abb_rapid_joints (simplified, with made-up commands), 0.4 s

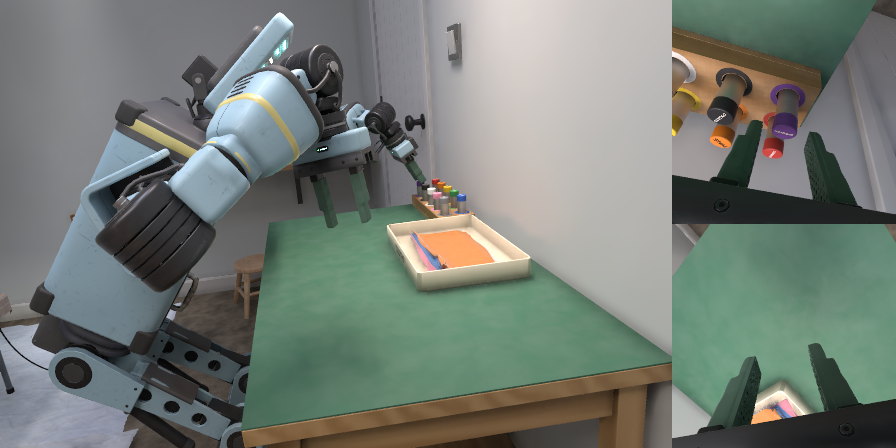R joints 144 79 -73 121 104 -115 -18, 398 -407 986, 14 -7 -99, -87 47 -16, 45. L joints 131 45 -85 88 -108 78 -132, 684 279 888, 48 3 -88, -5 100 0, 40. Torso joints 265. Base. Camera 331 -1109 1178, 7 96 -27, 99 -10 -11
T_ROB_R: MoveAbsJ [144.1,79.1,-72.7,121.1,103.6,-115.1,-17.5], v10, fine, tool0;
T_ROB_R: g_MoveTo 44.8;
T_ROB_L: MoveAbsJ [130.6,44.5,-85.5,88.4,-108.0,78.4,-132.1], v10, fine, tool0;
T_ROB_L: g_MoveTo 39.6;
Set_torso [265.2];
Set_base [0.0,0.0,0.0];

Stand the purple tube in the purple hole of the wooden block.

T_ROB_L: MoveAbsJ [131.9,44.9,-84.8,89.2,-107.1,80.1,-132.1], v40, fine, tool0;
